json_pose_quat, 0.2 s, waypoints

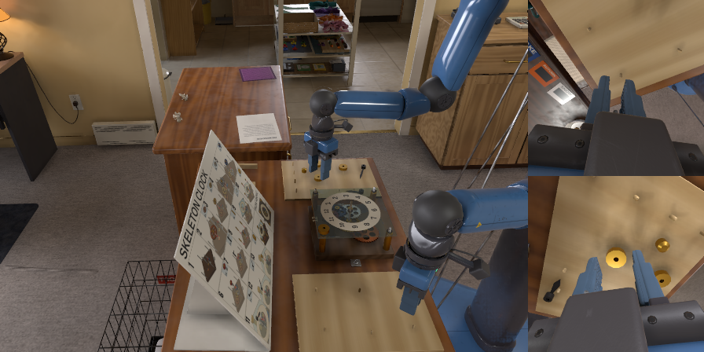R 474 -179 41, 0 0 -100, 57 -82 0, 40. L 368 339 92, 0 0 -100, -60 -80 0, 18. Base. Camera 644 834 752, 0 -81 -58, -100 2 -2
{"right": {"position": [0.474, -0.179, 0.041], "rotation": [0.000, -0.954, -0.301, 0.001], "gripper": 0.040}, "left": {"position": [0.368, 0.339, 0.092], "rotation": [0.001, -0.949, 0.314, -0.002], "gripper": 0.018}, "base": [0.000, 0.000, 0.000]}

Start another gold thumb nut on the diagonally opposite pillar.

{"right": {"position": [0.474, -0.178, 0.035], "rotation": [0.000, -0.956, -0.293, 0.001]}}
